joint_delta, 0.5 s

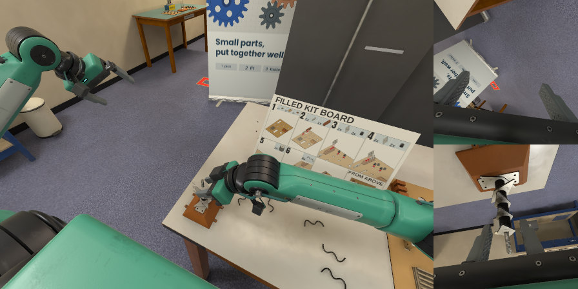R joints 69 12 -86 115 -120 54 -164, 398 198 908, 2 71 -71, -100 4 0, 43. L joints -15 73 47 118 80 -85 62, 490 550 1095, 65 -6 -76, -53 67 -51, 110. Torso joints 591. Base. Camera 129 37 1386, 65 30 -70, 42 -91 0

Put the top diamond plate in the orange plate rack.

R506499504503507505503457 B500500500
